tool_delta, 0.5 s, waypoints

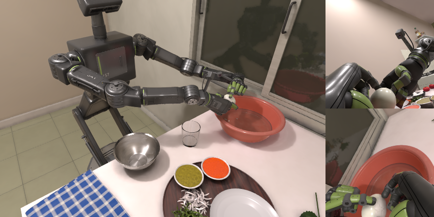R 297 507 783, 52 34 78, 73 28 -62, 23, tips 17 20 107, 16 74 108, 6 43 74, -10 40 66, -22 39 60. L 307 508 797, -46 46 -76, -2 85 52, 25, tips 16 -20 124, 15 -74 125, 7 -45 63, -10 -43 56, -22 -42 51. Camera 665, 0 58 82, 100 1 0

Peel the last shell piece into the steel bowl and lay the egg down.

R500501504498500507501t500500500i500500500m500500499r500500500l500500500 L500500500500500500485t502483497i502514497m500500501r500500500l500500500
